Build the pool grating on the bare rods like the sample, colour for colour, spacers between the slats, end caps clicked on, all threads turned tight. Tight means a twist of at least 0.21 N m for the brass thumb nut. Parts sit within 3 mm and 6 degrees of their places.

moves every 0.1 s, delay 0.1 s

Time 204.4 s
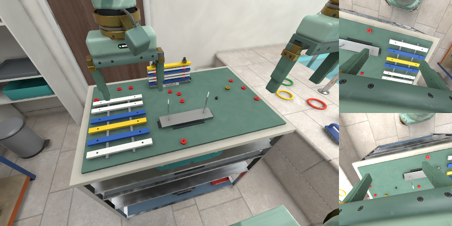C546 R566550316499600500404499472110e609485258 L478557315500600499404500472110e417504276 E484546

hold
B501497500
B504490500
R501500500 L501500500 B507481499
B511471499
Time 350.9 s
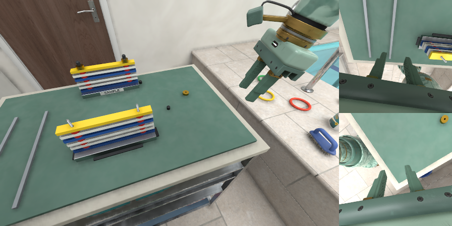C546 R545560320472596501503500600041e617513274 L395560299511599488597492523038e364532243 E496546

B493517420
B493517418
B492517418
B492517418
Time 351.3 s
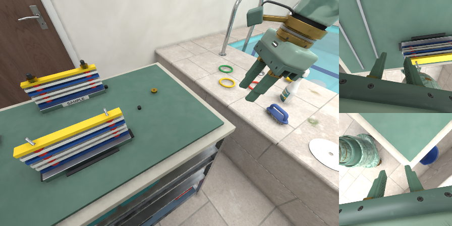C546 R545560320472596501503500600041e616513279 L395560299511599488597492523038e364532239 E496546

B492517419
B492516421
B493515425
B493515428
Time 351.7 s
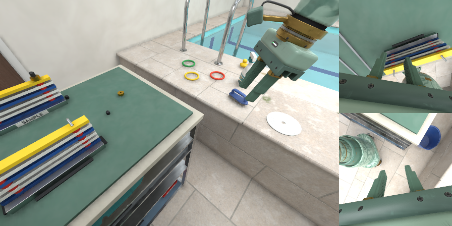C546 R545560320472596501503500600041e617513275 L395560299511599488597492523038e364532244 E496546

B493515432
B494513437
B495512443
R500500500 B495510448
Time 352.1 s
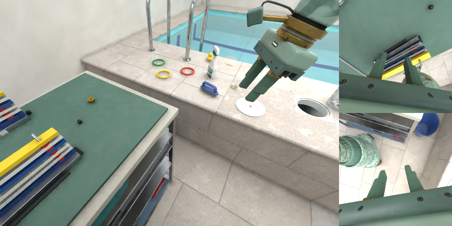C546 R545560320472596501503500600041e616513278 L395560300511599488597492523038e364532241 E496546

B495509455
B496508463
B497506471
B498504478
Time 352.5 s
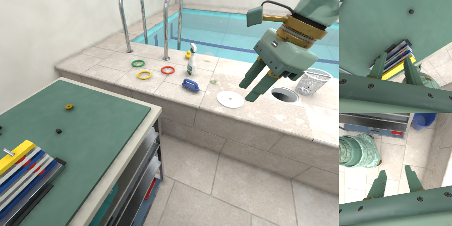C546 R545560320472596501503500600041e617513276 L395560299511599488597492523038e364532242 E496546

B498503486
hold
hold
hold
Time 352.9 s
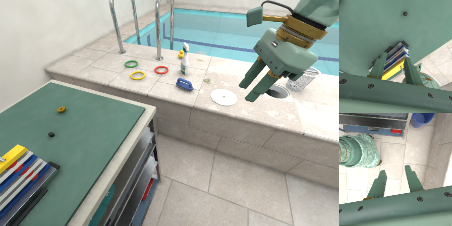C546 R545560320472596501503500600041e617513275 L395560299511599488597492523038e364532244 E496546

hold
hold
hold
E507500
E529500
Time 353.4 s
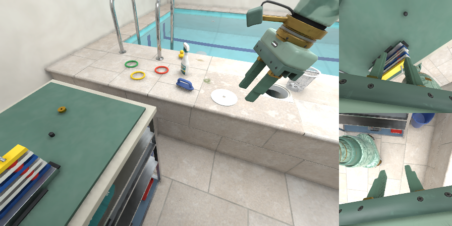C546 R545560320472596501503500600041e617513275 L395560300511599488597492523038e364532244 E496546

E561500
E592500
E609500
E606500
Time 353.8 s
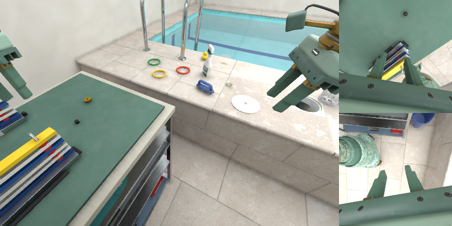C546 R568560304474596509530500595041e625513241 L418560325507599485600492496038e373532279 E512546

E583500
E550500
hold
hold
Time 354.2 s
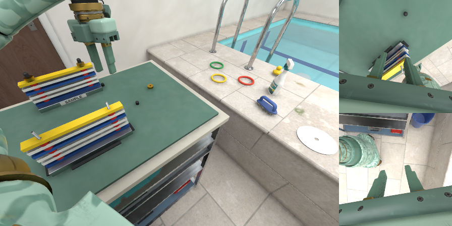C546 R589560278478596517559500581041e622513199 L453560345502599484593492464038e396532317 E531546

hold
hold
hold
hold
L498496502500499500508
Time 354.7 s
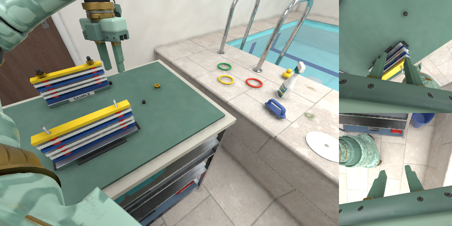C546 R590560275478596517562500579041e622513196 L457560347502599484592492461038e398532320 E532546

L494493507500498500500
Re500500500 L486495518499494500500e499492498
L479498529499491501500e499490497
L473499537499489501500e502490499
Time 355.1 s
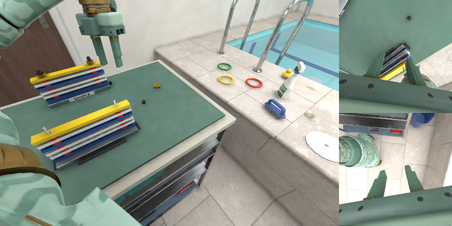C546 R590560275478596517562500579041e622513196 L451558354503598483595492469046e398529319 E532546

L470500541499487501500e505490501
L469500542500486501500e508488503
L468499541500486502500e512487505
L464499537500486502500
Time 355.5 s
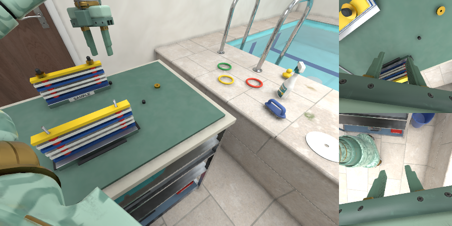C546 R590560275478596517562500579041e622513196 L439558370505598482599493487046e400525320 E532546

L460500533500485502500
L455500526500484501500
L451500518499484501500
L448500507499484502500
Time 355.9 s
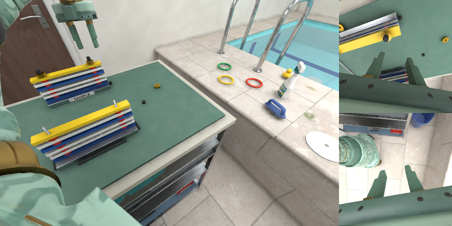C546 R590560275478596517562500579041e622513196 L419558383508598481599494513046e407521323 E532546

L448500499499484502500
L448500491499485502500
L449500485499486502500
L450500482499487502500
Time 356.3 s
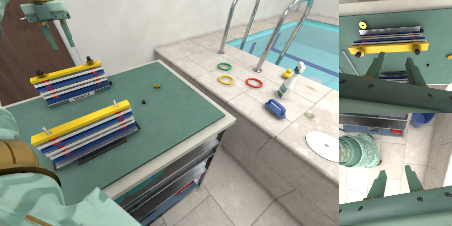C546 R590560275478596517562500579041e622513196 L399558381509598482595497533046e405521322 E532546

L451501480499488502500
L452505481499488501500
L455511482499488501500
L467526487499491502500
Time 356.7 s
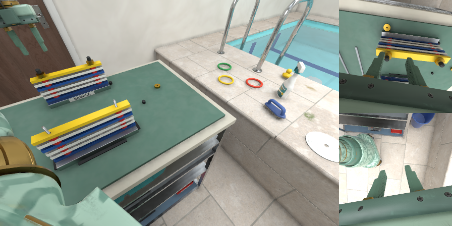C546 R590560275478596517562500579041e622513196 L376560372512598483586499552046e397523317 E532546

L481541492499495501500
L492548497
L498550500
L500546500
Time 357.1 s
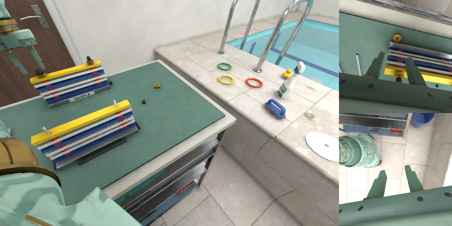C546 R590560275478596517562500579041e622513196 L370578370512598482583500555046e391531313 E532546

L500541500
L500529500
L501518500
L501508500501500500500
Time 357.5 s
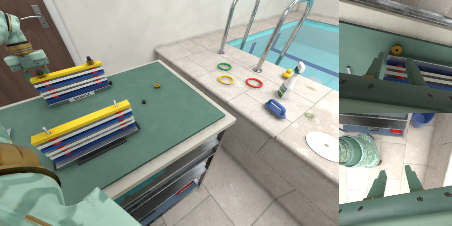C546 R590560275478596517562500579041e622513196 L370594370512598482583500555046e389538311 E532546

hold
hold
hold
L500504500
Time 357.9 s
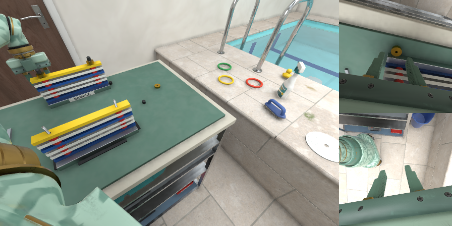C546 R590560275478596517562500579041e622513196 L371595370512598483583500555046e388539311 E532546

L500509500
L500514500
L501516501
L500514501
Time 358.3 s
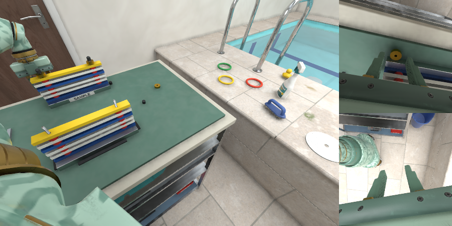C546 R590560275478596517562500579041e622513196 L371600370511598482583500555046e388540311 E532546

L500511500
L500507499
L500504500
hold
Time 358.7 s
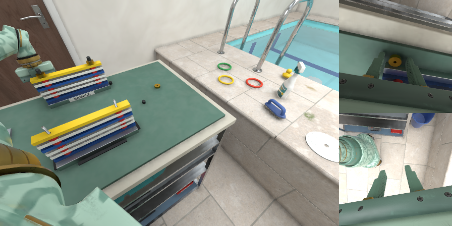C546 R590560275478596517562500579041e622513196 L371604370511598483583500555046e389541312 E532546

hold
hold
L500499499500499500470
hold
hold
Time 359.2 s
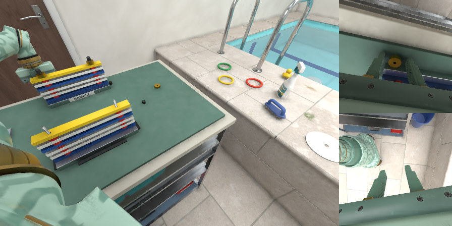C546 R590560275478596517562500579041e622513196 L371604370512598483583500556026e389541312 E532546

hold
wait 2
L499493501
L499484502
L503472503501501500500
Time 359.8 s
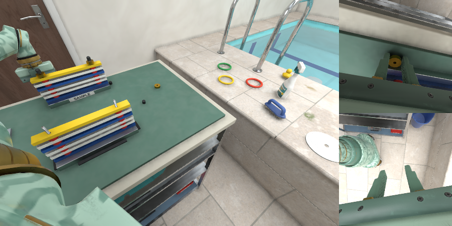C546 R590560275478596517562500579041e622513196 L371603370512598483583500556026e389541312 E532546

L508461505501502501500
L514454508501502501500
L521451511502503502500
L525452514503504502500
